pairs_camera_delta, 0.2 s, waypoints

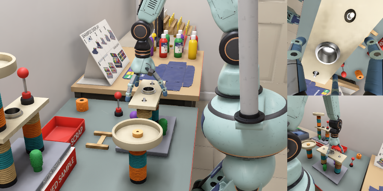R -2 -13 1306, 1 91 41, -98 -8 19, 142, tips 0 -87 144, 75 44 144, -75 44 144. Base. Camera 706, 0 -92 -40

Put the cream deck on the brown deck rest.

position x=+0 y=+0 z=+0 grip=-8 thumb thumb_x=+0 thumb_y=+11 thumb_z=+2 index index_x=-11 index_y=-6 index_z=+3 middle middle_x=+11 middle_y=-6 middle_z=+3 | base forward=+0 left=+0 turn_left=+0.0
